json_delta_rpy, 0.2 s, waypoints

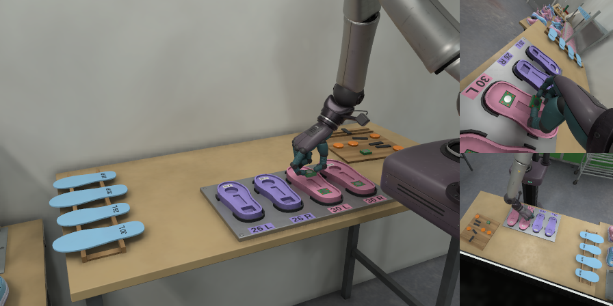R 407 158 51, 0 -1 -100, 1 100 -1, 14, tips 17 26 107, 18 67 108, 6 44 64, -10 43 57, -22 41 52. Base. Camera -457 739 555, 85 -35 -40, -38 -92 -1

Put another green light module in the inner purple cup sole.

{"arm": {"position": {"x": -54.3, "y": 90.4, "z": -7.8}, "rotation": {"roll": 0.5, "pitch": 0.1, "yaw": 0.8}, "grip": 0.00, "thumb": {"thumb_x": 0.2, "thumb_y": 2.8, "thumb_z": -1.4}, "index": {"index_x": 0.6, "index_y": -3.8, "index_z": -1.8}, "middle": {"middle_x": 0.0, "middle_y": 0.0, "middle_z": -0.1}, "ring": {"ring_x": 0.3, "ring_y": -0.6, "ring_z": 0.1}, "little": {"little_x": 0.3, "little_y": 0.0, "little_z": 0.1}}, "base": {"forward": -0.5, "left": 0.0, "turn_left": 0.0}}
